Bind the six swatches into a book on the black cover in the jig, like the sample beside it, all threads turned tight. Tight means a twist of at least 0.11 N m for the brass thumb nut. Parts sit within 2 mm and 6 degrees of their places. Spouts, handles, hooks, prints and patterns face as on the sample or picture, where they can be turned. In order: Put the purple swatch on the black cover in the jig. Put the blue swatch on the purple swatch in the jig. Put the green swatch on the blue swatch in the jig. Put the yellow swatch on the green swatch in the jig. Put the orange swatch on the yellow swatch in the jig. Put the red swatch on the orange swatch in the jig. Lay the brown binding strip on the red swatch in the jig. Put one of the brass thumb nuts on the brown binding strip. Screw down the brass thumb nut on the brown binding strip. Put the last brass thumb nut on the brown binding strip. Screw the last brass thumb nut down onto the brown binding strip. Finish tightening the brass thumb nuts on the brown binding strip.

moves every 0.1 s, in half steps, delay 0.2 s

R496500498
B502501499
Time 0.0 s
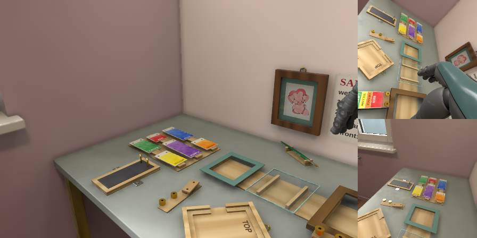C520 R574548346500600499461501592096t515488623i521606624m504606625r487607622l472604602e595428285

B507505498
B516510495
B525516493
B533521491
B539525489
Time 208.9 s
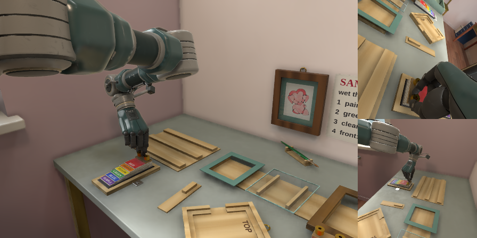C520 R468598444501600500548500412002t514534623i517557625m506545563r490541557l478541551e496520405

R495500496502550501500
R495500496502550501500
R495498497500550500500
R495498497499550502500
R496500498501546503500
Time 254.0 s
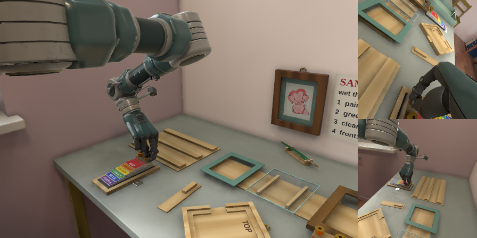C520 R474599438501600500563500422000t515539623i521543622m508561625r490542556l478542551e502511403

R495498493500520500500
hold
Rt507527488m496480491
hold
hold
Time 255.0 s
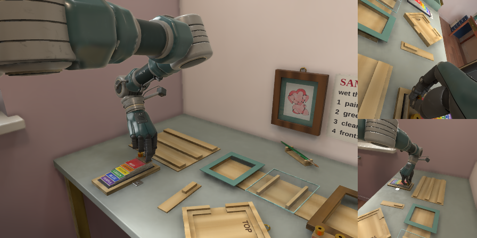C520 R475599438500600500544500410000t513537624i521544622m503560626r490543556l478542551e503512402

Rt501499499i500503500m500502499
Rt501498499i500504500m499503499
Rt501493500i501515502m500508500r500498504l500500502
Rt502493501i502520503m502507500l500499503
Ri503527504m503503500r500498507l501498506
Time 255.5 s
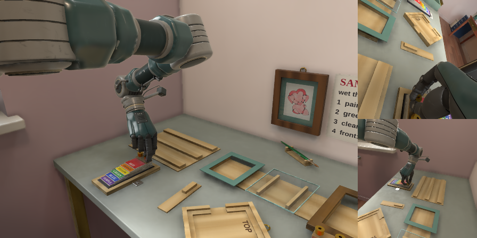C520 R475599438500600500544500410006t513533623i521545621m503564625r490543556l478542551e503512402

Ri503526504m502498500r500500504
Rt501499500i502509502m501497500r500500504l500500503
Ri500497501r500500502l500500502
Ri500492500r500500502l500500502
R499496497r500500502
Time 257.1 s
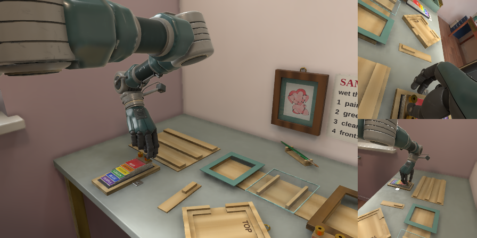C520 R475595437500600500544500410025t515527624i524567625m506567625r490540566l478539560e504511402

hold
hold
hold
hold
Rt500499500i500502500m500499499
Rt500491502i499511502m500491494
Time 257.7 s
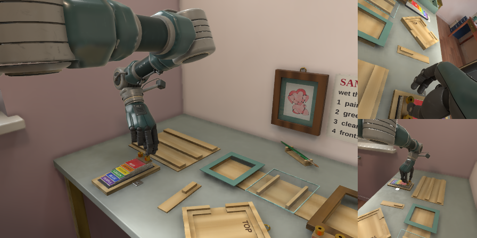C520 R474592437500600500544500410025t515527624i524567625m506567625r490540566l478539560e504510402

Rt500477502i497525502m499481478
Rt500467499i494531499m500480463
Rt500470497i495526496m501489461
Ri494515496m501496473
Rm500499488
Rm500499495
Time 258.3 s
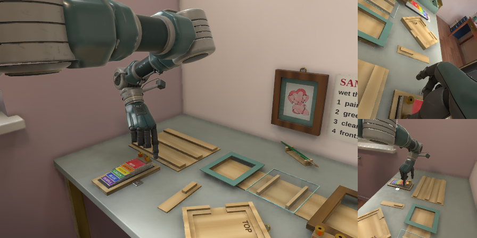C520 R474593437500600500544500410061t515496625i519599626m506545588r490540566l478539560e504510402

hold
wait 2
R496498498500498500500t500503501i500497501
R496500500500486500500t500511502i500488502
R492500503502472501500t500516501i500483501
R489500504502464501500i500486500
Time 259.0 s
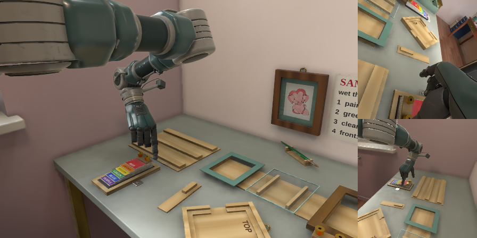C520 R474593437500600500545500410071t515488623i515605624m506544575r490540566l478539560e504510402

R488500505500464500500t500509500i500489500
R489502504501464498500t500510500i500488501
R488502505501464498500t500514500i500487500
R489500504500464500500i500488500
R489500504500464500500t500510500i500488500e489490508
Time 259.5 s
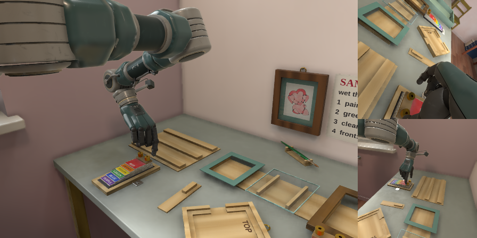C520 R472593439500600500568500426041t515507625i515583626m506544575r490540566l478539560e502509403

R489500504502464501500t500509500i499495500
R488500505503464499500t500509500i499495500
R488502505501466498500t501508498i501488497m500500499r500500499l501501499
R488500505500466500500t500501500i500497500m501500500r500500501l501500500
R491500505500464500500t501505499i501495499m501500500r499500500
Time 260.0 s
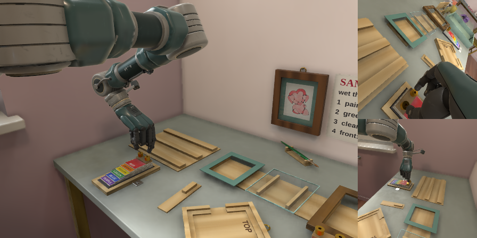C520 R470593441500600500587500451018t515524625i515569626m506544574r490540566l478539560e500507405

R491500505500464500500t501517495i502486495m500500498r500500498l500500498
R489500504501464498500t500502500i500499500m499500500r500501500l500501500
R489500504502468501500t499495502i499508502r500500501l500500501
R493500501502478501500t499490503l500500501
Ri499506501
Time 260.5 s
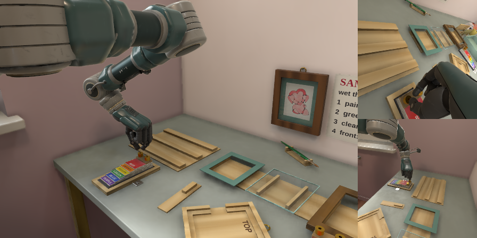C520 R468594443500600500598500481000t516537622i517554622m506544573r490540565l479539558e499506405

hold
hold
hold
R499510497
R499518497
R497522496
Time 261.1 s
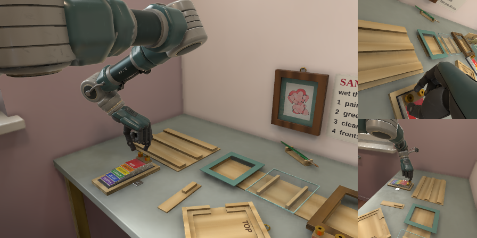C520 R467594443500600500600500490012t515527624i515566625m506544574r490540566l479539560e500506405

R499518497t500504500i500498500
R499512497t500506500i500495500
hold
Rt500505500i500495500
R498500499t500503500i500499500
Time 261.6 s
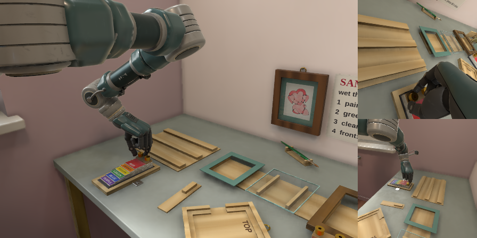C520 R467599443500600500600500490007t515531625i515563625m506544574r490540566l479539560e499508406

Rt501509497i502490497m500500499r500500499l500500499
Rt502519493i503481493m500500497r500500497l501500497
Rt503526489i505474488
R497500496500504500500m500500497r500500497
R497500496500518500500t502526489i505474488m500500497r500500497l501500498
R499498497500532500500i505475489m500500497l501500498
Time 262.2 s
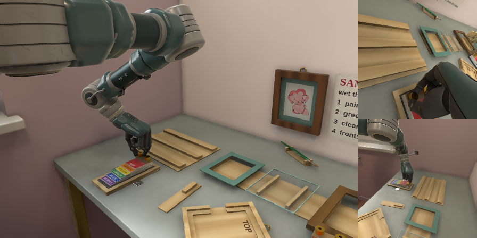C520 R467599443500600500600500490002t516535624i516560625m506544572r490540564l479539557e499508406

R499498497498540499500m500500497r500500497l500500498
R499498497498540499500m500500497r500500497l500500498
R499498497500530500500
R499498497500520500500t506525489m500500497r500501497l500501498
R497498496500510500500
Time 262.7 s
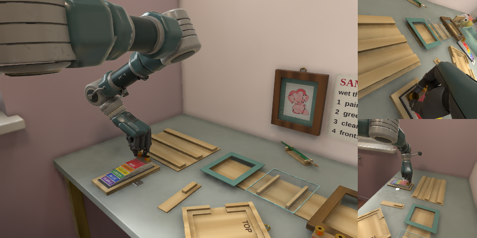C520 R467599443500600500594500465002t513535624i516559625m506544567r490540560l479539554e497510407

Rm500500497l500501498
hold
Rt508526489m500501498r500501499l500501499
hold
R497498496500508500500
R499498497500524500500t508526489r499502499
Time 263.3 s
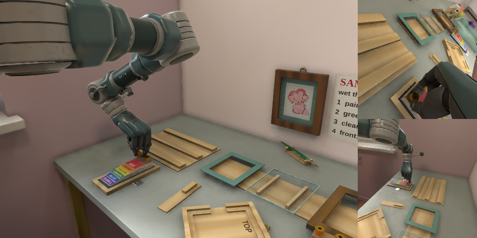C520 R467599443500600500590500457002t512535624i516559625m506545563r490541557l478541551e496511407

R498498499500532500500
R497498496500528500500
R497498496500518500500t511526490i505476490
hold
hold
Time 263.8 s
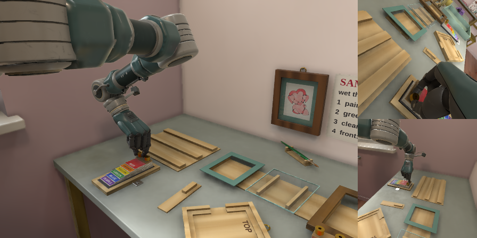C520 R467599443501600500580499441002t510535623i516559625m506545562r490543556l478541551e495512407

Rt513526489i505477490
hold
R497500496502504501500
R497500496502516501500
R497498496499530502500
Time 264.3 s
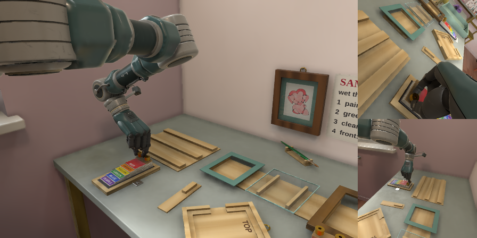C520 R467599443501600500579499439002t511535624i516559625m506545562r490543556l478541551e495512407

R496498498499530502500t514527489
R496498498500524500500
R495498496500514500500
R497498496t516527488i504478490
Rt509525489
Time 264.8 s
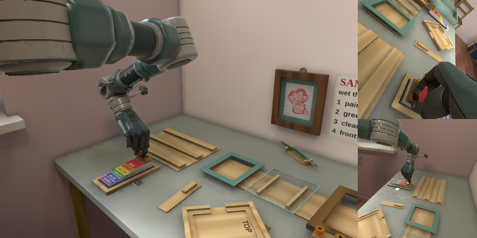C520 R467599443500600500566500425001t512535624i516558625m506545562r490543556l478541551e495513407

Rt499522490i504481491
Ri501486493
Ri501486493
Rt494504499i499503501m500498511r501497509l501498508
R506504496501510498500t494499501i499508503m500498512r501497510
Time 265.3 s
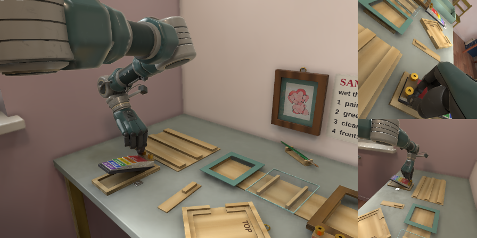C520 R466598443500600500565500424000t522540623i518548622m506545562r490543556l478541551e495513407

R507504495500526500500t495509497i500499500m500499508r500499507l501499505
R507504495498536499500t498520492i502489495m500501498r500501499l500501499e497504501
R507504495498534499500t499525489i503485492m500500497r500500497
R506504496501522498500m500500497r500500497l501500498
R507502495501512498500t496496501i498509504m500500504r500500504l500499503
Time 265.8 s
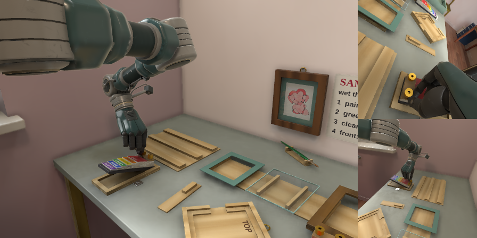C520 R466598443499600500551500414000t519539624i517548622m506544571r490541563l479540557e495514407

Ri498507504
Rt498496501
Ri499504503
Rt500497500i498512503
Rt500492500i497522503
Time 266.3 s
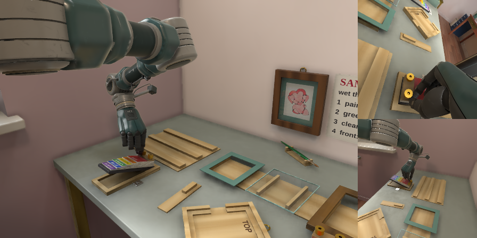C520 R466598443500600501544501410000t515537624i518547623m506543574r490541566l478539559e495514407

Rt500492500i496527502
Ri497528502
Ri499513500
Ri500499500
Ri500495501
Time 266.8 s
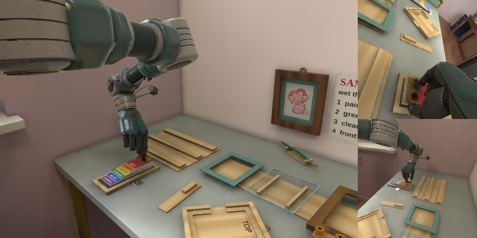C520 R468599443500600500544500410015t515528624i514573625m506544574r490541566l478539559e496514407

Ri500494501
Ri500495500
hold
hold
Ri500499500
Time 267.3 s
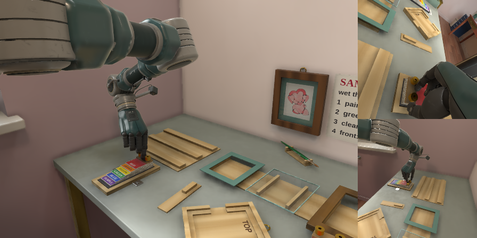C520 R467599443500600500544500410013t515527624i515568626m506543574r490541566l478539559e495514407

hold
R498496499
R498494499
R497490496
R497486496
R499488497
hold
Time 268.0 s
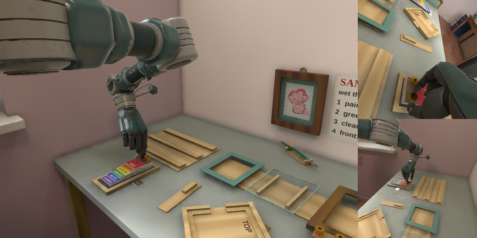C520 R467598443500600500544500410013t515527624i515567625m506543574r490541566l478539559e496514407

hold
hold
R497478496
R495454497
R483430503
R471426506
